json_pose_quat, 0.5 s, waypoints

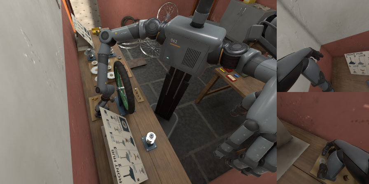R 514 -329 9, 11 34 -93, 86 -50 -8, 14, tips 18 25 107, 26 67 109, 6 44 73, -13 40 67. L 560 233 641, 0 0 -100, -100 0 0, 96, tips 17 13 122, 29 -106 123, 6 -107 125, -18 -107 121. Base. Camera 757 111 892, -53 -32 -79, -56 83 5
{"right": {"position": [0.514, -0.329, 0.009], "rotation": [0.123, -0.855, -0.487, -0.133], "gripper": 0.014, "thumb": [0.018, 0.025, 0.107], "index": [0.026, 0.067, 0.109], "middle": [0.006, 0.044, 0.073], "ring": [-0.013, 0.040, 0.067]}, "left": {"position": [0.560, 0.233, 0.641], "rotation": [0.000, 0.707, -0.707, 0.000], "gripper": 0.096, "thumb": [0.017, 0.013, 0.122], "index": [0.029, -0.106, 0.123], "middle": [0.006, -0.107, 0.125], "ring": [-0.018, -0.107, 0.121]}, "base": [0.000, 0.000, 0.000]}

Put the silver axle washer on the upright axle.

{"right": {"position": [0.513, -0.329, 0.006], "rotation": [0.125, -0.855, -0.486, -0.133], "gripper": 0.006, "thumb": [0.018, 0.030, 0.107], "index": [0.026, 0.060, 0.109], "middle": [0.006, 0.044, 0.075]}, "left": {"position": [0.560, 0.232, 0.641]}}
